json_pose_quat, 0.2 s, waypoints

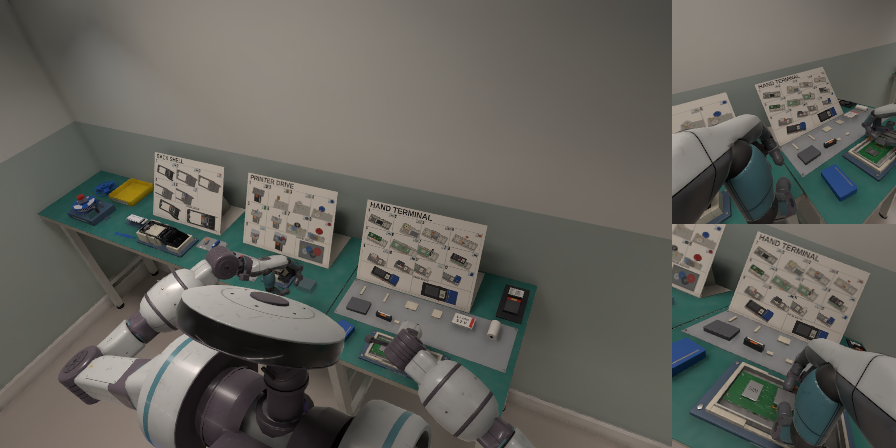R 566 1 35, 2 22 -97, 100 -2 2, 9, tips 24 36 134, 27 76 136, 9 55 79. L 556 365 176, 3 -40 -92, -96 25 -14, 10, tips 24 -37 133, 26 -80 135, 9 -54 93. Base. Camera -170 -356 1259, 63 44 -64, 47 -87 -13
{"right": {"position": [0.566, 0.001, 0.035], "rotation": [0.073, -0.708, -0.697, -0.086], "gripper": 0.009, "thumb": [0.024, 0.036, 0.134], "index": [0.027, 0.076, 0.136], "middle": [0.009, 0.055, 0.079]}, "left": {"position": [0.556, 0.365, 0.176], "rotation": [0.110, 0.590, -0.781, 0.171], "gripper": 0.010, "thumb": [0.024, -0.037, 0.133], "index": [0.026, -0.080, 0.135], "middle": [0.009, -0.054, 0.093]}, "base": [0.000, 0.000, 0.000]}

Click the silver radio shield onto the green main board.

{"right": {"position": [0.565, 0.001, 0.032], "rotation": [0.070, -0.709, -0.696, -0.084], "gripper": 0.000, "thumb": [0.025, 0.046, 0.129], "index": [0.029, 0.067, 0.131]}, "left": {"position": [0.556, 0.364, 0.176], "gripper": 0.009}}
